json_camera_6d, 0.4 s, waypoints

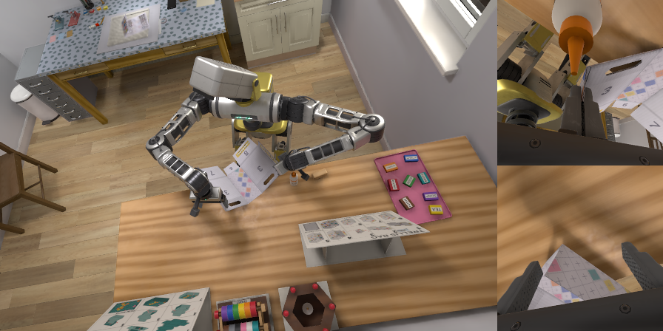R -142 158 1072, 15 50 85, -99 2 17, 98. L 138 -1 1192, -23 8 97, -80 55 -23, 1. Base. Camera 1178, -16 -43 -89
{"right": {"position": [-0.142, 0.158, 1.072], "rotation": [-0.069, 0.865, -0.497, -0.986, 0.017, 0.167], "gripper": 0.098}, "left": {"position": [0.138, -0.001, 1.192], "rotation": [0.550, 0.833, 0.059, -0.804, 0.547, -0.233], "gripper": 0.001}, "base": [0.000, 0.000, 0.000]}

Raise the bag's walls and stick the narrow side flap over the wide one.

{"right": {"position": [-0.195, 0.170, 1.059], "rotation": [-0.508, 0.836, -0.206, -0.773, -0.337, 0.538], "gripper": 0.018}, "left": {"position": [0.138, -0.001, 1.192], "rotation": [0.551, 0.832, 0.059, -0.802, 0.548, -0.236], "gripper": 0.005}, "base": [0.000, 0.000, 0.000]}
